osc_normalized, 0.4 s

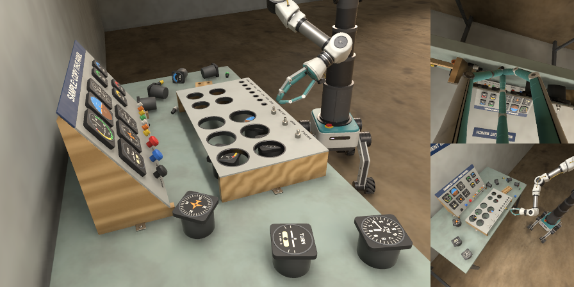R 632 -393 835, 28 -77 -57, 96 18 23, 0, tips 0 -5 199, 6 4 200, -5 4 200. Base. Camera 1819 -525 1392, -84 -9 -53, -6 100 -8

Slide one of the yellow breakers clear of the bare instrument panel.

[0.059, -0.157, -0.107, 0.057, -0.164, -0.112, 1.00, 0.000, 0.000, 0.000, 0.000, 0.000, 0.000, 0.000, 0.000, 0.000, 0.000, 0.000, 0.000]
